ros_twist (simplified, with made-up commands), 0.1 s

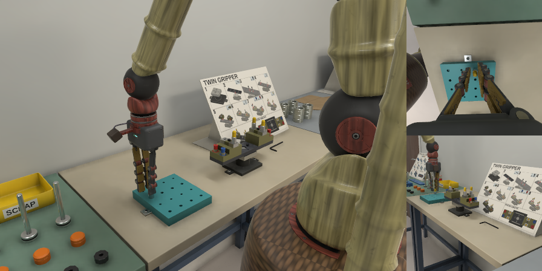R 507 22 67, 0 0 -100, 98 -17 0, 19. Camera -35 507 504, 55 -74 -38, -80 -60 1

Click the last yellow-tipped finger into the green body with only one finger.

twist: {linear: {x: -0.005, y: -0.004, z: 0.003}, angular: {x: 0.00, y: 0.00, z: 0.00}}
gripper: {position: 0.000}
